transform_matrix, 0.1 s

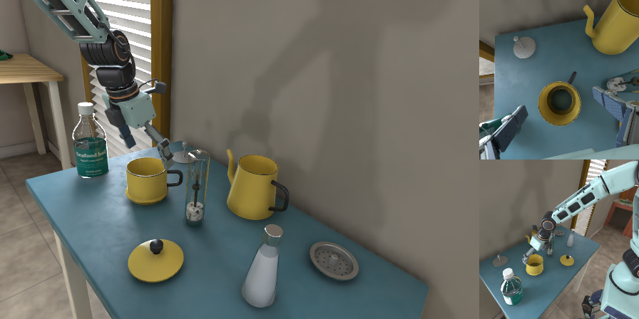R 532 117 123, 34 -2 -94, -5 -100 0, 138. Base. Camera 97 -380 468, 79 42 -45, 53 -84 14
matrix: 0.938 -0.054 0.343 0.532 -0.051 -0.999 -0.020 0.117 0.343 0.001 -0.939 0.123; gripper: 0.138
base: 0.000 0.000 0.000

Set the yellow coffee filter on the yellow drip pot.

matrix: 0.938 -0.054 0.342 0.531 -0.050 -0.999 -0.020 0.118 0.343 0.002 -0.939 0.113
